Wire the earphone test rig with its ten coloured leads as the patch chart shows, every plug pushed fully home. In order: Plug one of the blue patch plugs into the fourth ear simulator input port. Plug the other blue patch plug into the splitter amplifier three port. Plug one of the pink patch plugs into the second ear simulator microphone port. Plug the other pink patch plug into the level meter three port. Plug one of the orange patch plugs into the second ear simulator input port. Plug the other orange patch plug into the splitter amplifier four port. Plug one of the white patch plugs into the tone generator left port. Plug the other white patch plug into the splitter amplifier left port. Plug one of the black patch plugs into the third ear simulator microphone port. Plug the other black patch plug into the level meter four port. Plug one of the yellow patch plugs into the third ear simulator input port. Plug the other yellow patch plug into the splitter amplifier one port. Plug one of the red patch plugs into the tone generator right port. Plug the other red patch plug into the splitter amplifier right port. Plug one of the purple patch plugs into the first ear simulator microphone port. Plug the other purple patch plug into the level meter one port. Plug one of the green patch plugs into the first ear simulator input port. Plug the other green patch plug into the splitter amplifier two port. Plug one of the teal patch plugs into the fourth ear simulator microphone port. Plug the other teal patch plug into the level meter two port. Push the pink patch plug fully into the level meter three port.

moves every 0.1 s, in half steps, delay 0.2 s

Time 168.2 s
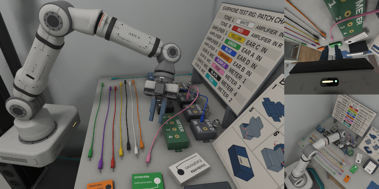C532 R509602359480576438595500470020e433524398

R482554446502490498500
R487550454500494500500
R491544463
R493534473
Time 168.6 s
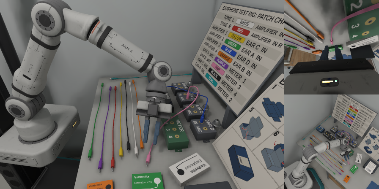C532 R505613347486577438597500478020e431523393

R495526485
R499522492
R499512496
hold
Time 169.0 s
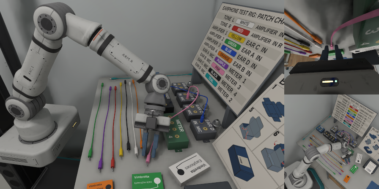C532 R503621342486577437598500478020e433525391

R500504498500500500480
hold
hold
hold
hold
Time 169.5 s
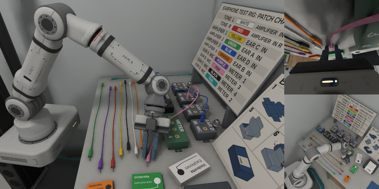C532 R503621342487577437598499478012e434525390

hold
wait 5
R501484504506504499500
R503464507512506498500
R506448509519510494500
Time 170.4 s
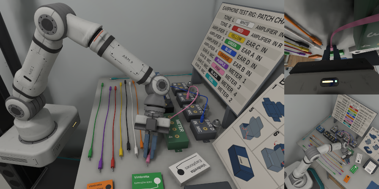C532 R503621342486577437598500478010e433525390

R504448511527516493500
R496452513531518490500
R486456513531516490500
R474460513530516488500
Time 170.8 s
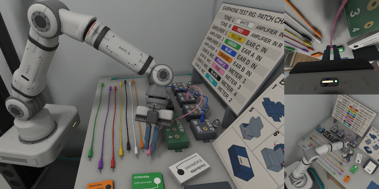C532 R504612344485585449596500471010e430522389

R468464514532518488500
R464464515532518486500
R464466515530516484500
R470470514528516485500
